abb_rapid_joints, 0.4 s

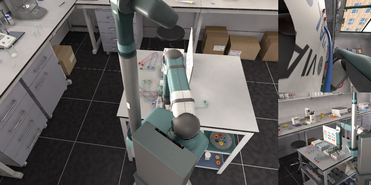R joints -45 70 112 -65 -58, 468 374 45, 76 3 -65, 5 99 11, 0, tips 16 36 105, 18 58 110, 7 45 63. Torso joints 822. Base. Camera -366 -159 1173, 46 45 -76, 66 -75 -5
MoveAbsJ [-44.6,70.1,111.6,-64.6,-57.6], vmax, fine, tool0;
g_MoveTo 0.0;
Set_thumb [15.6,36.5,104.9];
Set_index [18.1,58.1,109.8];
Set_middle [6.5,44.6,62.7];
Set_torso [822.2];
Set_base [0.0,0.0,0.0];

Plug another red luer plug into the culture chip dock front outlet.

MoveAbsJ [-44.8,69.6,112.4,-64.4,-57.8], vmax, fine, tool0;
Set_thumb [19.3,51.6,96.3];
Set_index [22.3,38.4,96.3];
Set_base [-0.1,0.0,0.0];
